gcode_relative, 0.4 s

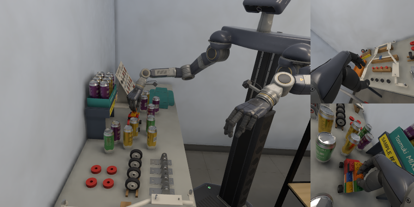R 458 -475 941, 0 0 -100, 91 41 0, 8, tips 16 33 124, 24 56 125, 6 55 125, -10 43 56, -22 42 51. L 492 269 1192, 37 0 -93, -93 0 -37, 41, tips 15 -19 124, 24 -75 126, 7 -75 126, -10 -40 66, -21 -39 60. Base. Camera 1070 632 1568, -52 -75 -42, -84 54 6

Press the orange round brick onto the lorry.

T1 G91 G1 X0.6 Y0.6 Z3.0 A0.0 B0.0 C0.0 S0.0
T2 G91 G1 X0.0 Y0.0 Z0.0 A0.0 B0.0 C0.0 S41.9
